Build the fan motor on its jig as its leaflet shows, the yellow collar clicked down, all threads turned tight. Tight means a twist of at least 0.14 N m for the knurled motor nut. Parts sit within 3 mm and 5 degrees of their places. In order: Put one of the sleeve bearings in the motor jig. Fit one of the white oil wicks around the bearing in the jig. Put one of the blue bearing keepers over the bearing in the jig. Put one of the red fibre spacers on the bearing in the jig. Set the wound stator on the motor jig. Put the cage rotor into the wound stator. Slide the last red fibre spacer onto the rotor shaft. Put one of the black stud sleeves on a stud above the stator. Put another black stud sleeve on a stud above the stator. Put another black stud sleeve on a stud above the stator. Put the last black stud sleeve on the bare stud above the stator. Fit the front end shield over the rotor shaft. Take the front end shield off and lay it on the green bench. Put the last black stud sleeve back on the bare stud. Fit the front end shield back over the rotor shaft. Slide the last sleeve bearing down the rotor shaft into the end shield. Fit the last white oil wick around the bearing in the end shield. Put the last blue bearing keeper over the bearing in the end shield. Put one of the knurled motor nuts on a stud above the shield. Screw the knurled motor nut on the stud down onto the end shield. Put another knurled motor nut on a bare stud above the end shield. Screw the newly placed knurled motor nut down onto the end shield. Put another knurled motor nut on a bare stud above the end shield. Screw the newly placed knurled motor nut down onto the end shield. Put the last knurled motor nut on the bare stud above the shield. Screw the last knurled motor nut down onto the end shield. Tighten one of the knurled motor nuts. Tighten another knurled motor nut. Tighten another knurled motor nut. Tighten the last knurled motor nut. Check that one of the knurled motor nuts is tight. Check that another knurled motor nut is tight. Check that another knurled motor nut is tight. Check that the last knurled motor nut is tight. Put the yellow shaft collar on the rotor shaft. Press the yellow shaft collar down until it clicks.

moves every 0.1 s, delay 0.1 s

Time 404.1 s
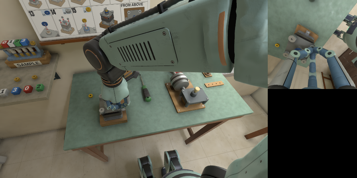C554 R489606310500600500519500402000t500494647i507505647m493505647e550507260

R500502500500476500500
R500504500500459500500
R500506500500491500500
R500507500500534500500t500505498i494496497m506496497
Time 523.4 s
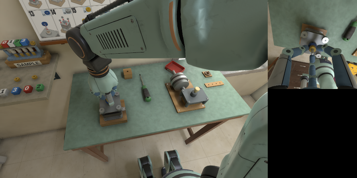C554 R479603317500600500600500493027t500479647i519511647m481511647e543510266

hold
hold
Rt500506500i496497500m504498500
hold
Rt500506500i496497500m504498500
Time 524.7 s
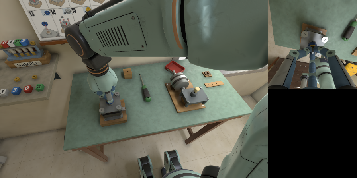C554 R479602317500600500600500493006t500490647i510506648m491505647e543510266

R500503500i494497497
R500505500
R500507500t500505498
R501508500
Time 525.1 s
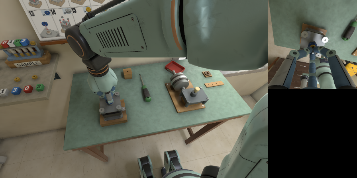C554 R479603317500600500600500493004t500492647i510506647m491505646e543510266

R501510500
R500513500
R500516500
R500517500
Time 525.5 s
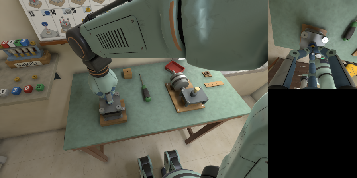C554 R478604317500600501600501493004t500492647i509506646m491504646e542510267

R501517500
hold
hold
R501513499
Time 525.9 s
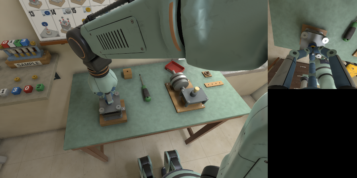C554 R478604317499600501600501493004t500492647i509506645m491504645e542510267

R501509499
R500506500
R500503500t500504498i496498499
R501501500t500501499i499499499m501499499
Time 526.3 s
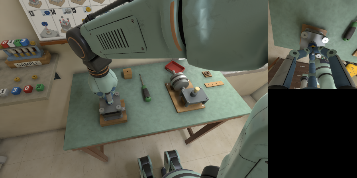C554 R479603317500600500600500493004t500492647i509506646m491505646e542510266

R501500500t500499500i501500500m499500500
R500499500t500497500i503502500m497502500
R500498500t500495500i504503500m496503500
R500497500t500486499i510506500m490507500
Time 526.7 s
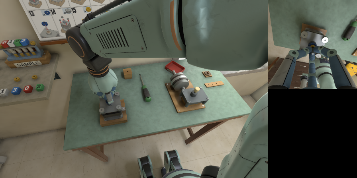C554 R479603317500600500600500493008t500489647i511507646m489505646e543510266

R500497500t500489499i507504500m493505500
Rt500493500m495503501
Rt500499500
R500500500
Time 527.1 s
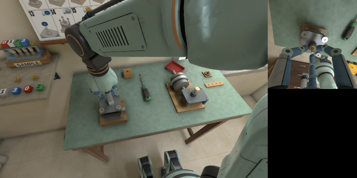C554 R479602317500600500600500493027t500478647i519511646m481510647e543510266

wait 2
R500503500
R500507500
R500508500
R500507500
R500504500
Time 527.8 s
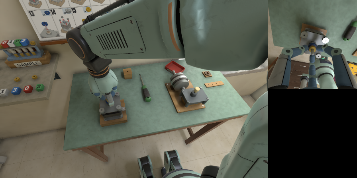C554 R479605317500600500600500493027t500478647i519511646m481510647e542510267

hold
hold
Rt500505500i497498501m505498500
hold
Rt500505500i496498500m505497500
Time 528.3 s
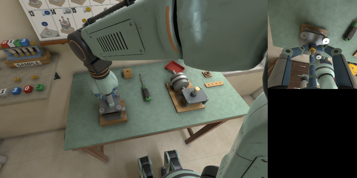C554 R479605317500600500600500493024t500481647i518510647m483510647e542510267

Rt500505500i495497500m505497500
Rt500501499i498499499m502499499
Rt500501499i498499499
Rm502499498
R500499500
R500498500
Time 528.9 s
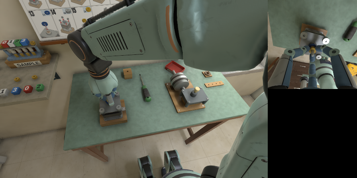C554 R479605317500600500600500493019t500483647i516509647m486509647e542510267

R500498500
R500498500
hold
Ri499499499
